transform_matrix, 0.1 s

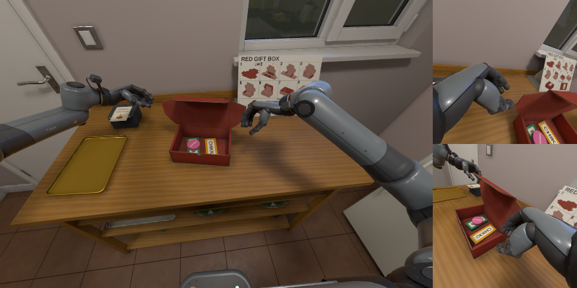R 563 -154 1016, -11 43 -90, 90 43 10, 24, tips 17 26 124, 25 67 125, 6 67 124, -14 67 121. L 717 227 1041, -2 -83 -56, -100 2 0, 24, tips 17 -26 124, 25 -67 125, 6 -67 125, -14 -67 121. Base. Head -4 47. Camera 130 -6 1403, 68 -5 -73, -7 -100 0
right matrix: -0.431 0.895 -0.110 0.563 0.792 0.434 0.428 -0.154 0.431 0.098 -0.897 1.016; gripper: 0.024; thumb: 0.017 0.026 0.124; index: 0.025 0.067 0.125; middle: 0.006 0.067 0.124; ring: -0.014 0.067 0.121
left matrix: -0.012 -1.000 -0.022 0.717 -0.558 0.025 -0.829 0.227 0.830 0.003 -0.558 1.041; gripper: 0.024; thumb: 0.017 -0.026 0.124; index: 0.025 -0.067 0.125; middle: 0.006 -0.067 0.125; ring: -0.014 -0.067 0.121
base: 0.000 0.000 0.000
head: -0.071 0.821

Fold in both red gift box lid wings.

right matrix: -0.316 0.946 -0.077 0.573 0.801 0.309 0.513 -0.164 0.508 0.100 -0.855 1.021; index: 0.025 0.068 0.125; middle: 0.006 0.066 0.124; ring: -0.014 0.066 0.121
left matrix: -0.008 -1.000 -0.022 0.717 -0.559 0.022 -0.829 0.227 0.829 0.006 -0.559 1.041; gripper: 0.025; ring: -0.015 -0.068 0.121
